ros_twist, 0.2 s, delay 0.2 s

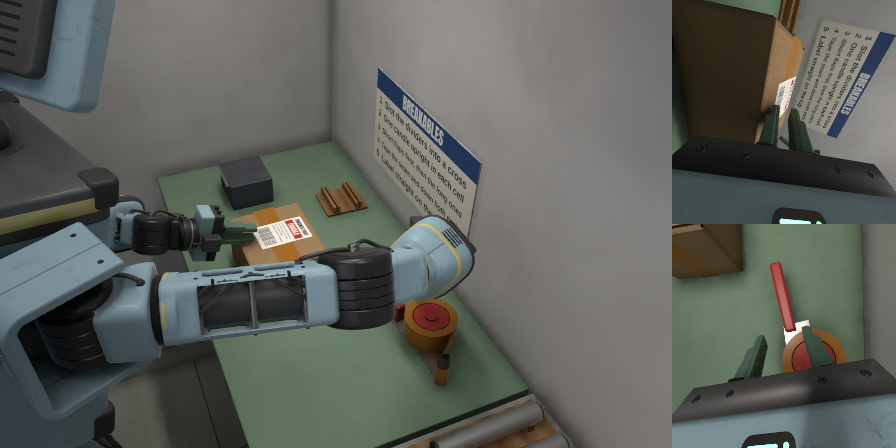R 602 -300 909, 10 46 -88, 97 -22 -1, 50. L 474 28 937, 89 -32 -31, 30 -10 95, 14. Base. Camera -127 -828 1794, 55 55 -63, 71 -71 1

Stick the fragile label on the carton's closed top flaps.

right_twist: {linear: {x: 0.000, y: 0.000, z: 0.000}, angular: {x: 0.00, y: 0.00, z: 0.00}}
right_gripper: {position: 0.050}
left_twist: {linear: {x: 0.001, y: -0.005, z: 0.063}, angular: {x: 0.41, y: 0.06, z: -0.34}}
left_gripper: {position: 0.014}
cmd_vel: {linear: {x: 0.000, y: 0.000}, angular: {z: 0.00}}
